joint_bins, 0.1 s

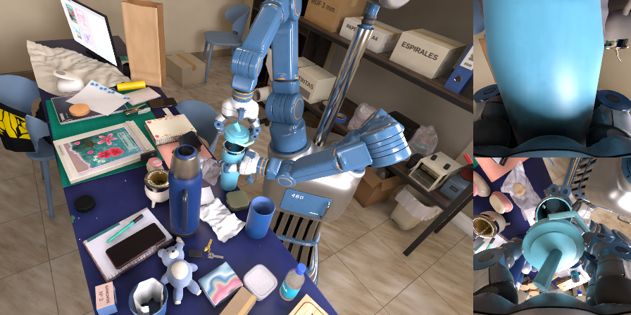R joints 20 -19 7 127 -19 68 -113, 257 -308 279, 0 0 -100, -27 96 0, 72, tips 0 -47 115, 16 47 117, -16 48 117. L joints -21 69 25 119 123 46 74, 231 -330 140, -16 -98 -11, 99 -16 0, 51, tips 0 38 115, 15 -37 117, -15 -34 117. Torso joints 92. Camera 973 -213 800, -75 -9 -66, -22 97 13

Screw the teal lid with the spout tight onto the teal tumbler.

129 127 126 131 128 125 127 128 128 128 128 128 128 128 128 128 128 128 128 128 128 128 128 128 81 128 128 128 128 128 128 128 128 128 128
